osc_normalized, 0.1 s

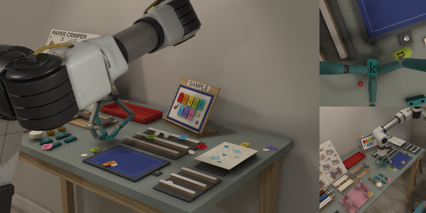R 493 150 -3, 3 -4 -100, -71 70 -5, 19, tips 0 -16 167, 14 10 167, -12 7 166. Base. Camera -344 -830 510, 71 64 -29, 67 -74 0

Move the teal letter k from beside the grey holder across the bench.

[0.000, 0.000, 0.000, 0.000, 0.000, 0.000, 0.95, 0.000, 0.000, 0.000, 0.000, 0.000, 0.000, 0.000, 0.000, 0.000, 0.000, 0.000, 0.000]
